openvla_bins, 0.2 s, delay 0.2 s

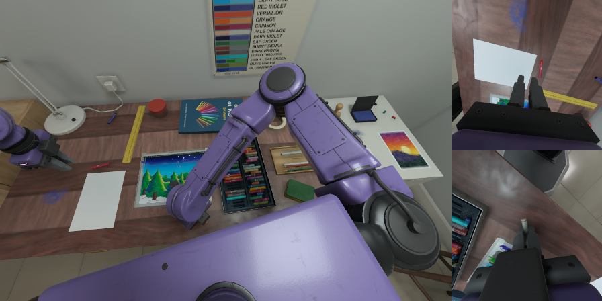R -92 224 585, 0 49 87, -62 69 -38, 9. L -509 44 538, 0 48 88, -15 -87 48, 14. Base. Head -17 61. Camera 635, 0 -49 -87

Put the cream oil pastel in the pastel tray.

130 117 112 128 127 126 19 128 128 128 128 128 128 39 128 128 128 128 128
